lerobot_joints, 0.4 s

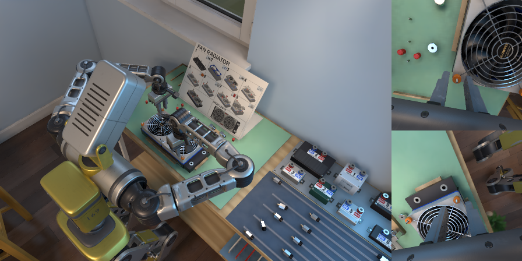R joints 97 31 -91 118 97 -89 11, 348 -73 913, 0 0 -100, -97 25 0, 31. L joints 93 40 -96 92 -88 86 -41, 484 187 870, 0 0 -100, -100 4 0, 27. Torso joints 336. Base. Camera -138 -571 1938, 46 41 -79, 66 -75 0
{"right_j1.pos": 97.4, "right_j2.pos": 31.3, "right_j3.pos": -91.4, "right_j4.pos": 118.3, "right_j5.pos": 96.7, "right_j6.pos": -89.1, "right_j7.pos": 11.3, "right_grip.pos": 28, "left_j1.pos": 93.1, "left_j2.pos": 40.1, "left_j3.pos": -96.3, "left_j4.pos": 91.6, "left_j5.pos": -87.7, "left_j6.pos": 85.9, "left_j7.pos": -40.9, "left_grip.pos": 24, "t1.pos": 335.6, "forward.pos": 0.0, "left.pos": 0.0, "turn_left.pos": 0.0}

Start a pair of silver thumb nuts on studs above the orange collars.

{"right_j1.pos": 97.5, "right_j2.pos": 31.3, "right_j3.pos": -91.4, "right_j4.pos": 118.3, "right_j5.pos": 96.7, "right_j6.pos": -89.1, "right_j7.pos": 11.3, "right_grip.pos": 28, "left_j1.pos": 94.3, "left_j2.pos": 40.3, "left_j3.pos": -95.4, "left_j4.pos": 91.9, "left_j5.pos": -86.7, "left_j6.pos": 87.1, "left_j7.pos": -41.5, "left_grip.pos": 24, "t1.pos": 335.6, "forward.pos": 0.0, "left.pos": 0.0, "turn_left.pos": 0.0}
